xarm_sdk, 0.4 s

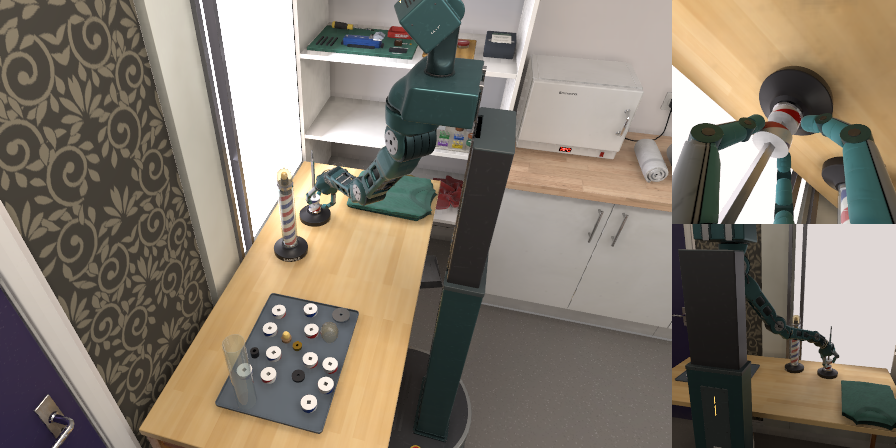R 483 -419 94, 42 -11 -90, -21 96 -21, 51, tips 0 -34 152, 28 16 152, -30 17 153. Base. Camera -56 1059 1271, 23 -73 -64, -96 -29 -1
arm.set_servo_cartesian([482.7, -418.8, 93.5, -167.1, 22.2, -162.9])
arm.set_gripper_position(291)
arm.move_thumb(0.0, -34.5, 152.2)
arm.move_index(27.8, 16.1, 151.9)
arm.move_middle(-29.7, 17.1, 153.0)
base.move(0.0, 0.0, 0.0)

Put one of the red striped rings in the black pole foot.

arm.set_servo_cartesian([483.2, -418.6, 72.2, -167.0, 22.2, -162.9])
arm.set_gripper_position(283)
arm.move_thumb(0.0, -33.4, 152.2)
arm.move_index(27.7, 15.6, 151.8)
arm.move_middle(-28.7, 16.1, 152.3)
base.move(0.1, 0.0, 0.0)
